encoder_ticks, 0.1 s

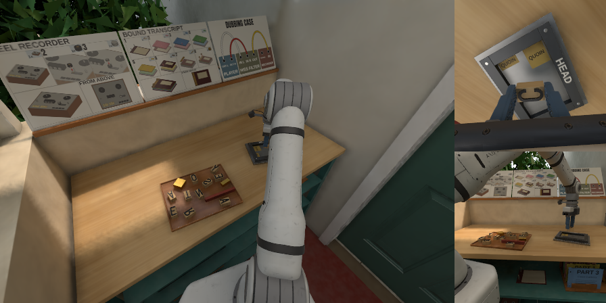R joints 28 47 75 0 58 -88, 636 -304 82, 0 0 -100, 86 -51 0, 41. Torso joints 518. Base. Camera 2 123 695, 69 -24 -68, -33 -94 0
2366,2586,2902,2051,2705,1052,41,518,0,0,2048

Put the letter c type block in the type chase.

2400,2636,2820,2052,2734,835,34,518,0,0,2048
